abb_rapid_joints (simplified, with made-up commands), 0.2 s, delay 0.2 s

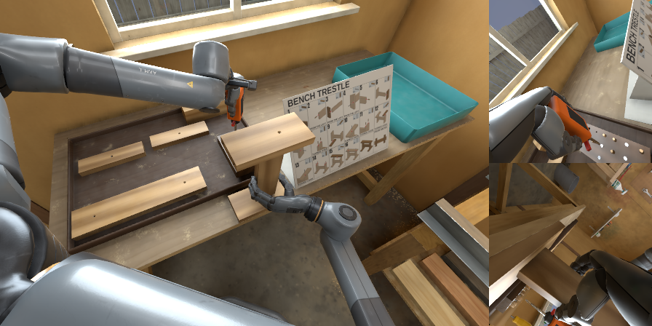R joints -3 12 -26 86 -71 56 -16, 469 59 952, 74 67 1, -67 74 -1, 63, tips 17 8 124, 27 88 125, 6 88 124, -16 88 121. L joints 83 74 -96 114 49 -52 81, 628 201 1061, 1 0 -100, -100 -5 -1, 35, tips 16 -19 123, 26 -70 125, 6 -71 125, -14 -63 121. Torso joints 753. Base. Camera 120 21 1499, 57 17 -80, 29 -96 0
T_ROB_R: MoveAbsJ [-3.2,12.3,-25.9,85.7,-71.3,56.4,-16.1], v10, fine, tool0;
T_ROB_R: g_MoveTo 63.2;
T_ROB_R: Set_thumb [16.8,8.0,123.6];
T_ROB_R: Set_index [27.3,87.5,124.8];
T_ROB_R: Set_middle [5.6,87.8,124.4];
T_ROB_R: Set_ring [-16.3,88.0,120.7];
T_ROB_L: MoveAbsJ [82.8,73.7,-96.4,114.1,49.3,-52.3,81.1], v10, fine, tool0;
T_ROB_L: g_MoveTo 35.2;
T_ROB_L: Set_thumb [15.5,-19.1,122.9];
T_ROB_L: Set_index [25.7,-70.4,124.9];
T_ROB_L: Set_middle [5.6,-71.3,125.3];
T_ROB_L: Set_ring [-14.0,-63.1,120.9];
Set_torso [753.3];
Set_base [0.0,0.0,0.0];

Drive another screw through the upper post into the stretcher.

T_ROB_R: MoveAbsJ [-3.2,12.3,-25.9,85.2,-71.3,56.4,-16.2], v10, fine, tool0;
T_ROB_R: g_MoveTo 48.4;
T_ROB_R: Set_thumb [23.6,56.0,110.6];
T_ROB_R: Set_index [28.3,60.0,121.7];
T_ROB_R: Set_middle [3.6,70.8,121.4];
T_ROB_R: Set_ring [-21.3,80.9,120.0];
T_ROB_L: MoveAbsJ [82.1,74.0,-96.3,114.3,48.3,-51.6,81.8], v20, fine, tool0;
T_ROB_L: g_MoveTo 20.8;
T_ROB_L: Set_thumb [22.0,-60.1,107.9];
T_ROB_L: Set_index [23.6,-41.4,113.9];
T_ROB_L: Set_middle [5.6,-50.8,117.4];
T_ROB_L: Set_ring [-14.5,-63.0,120.9];
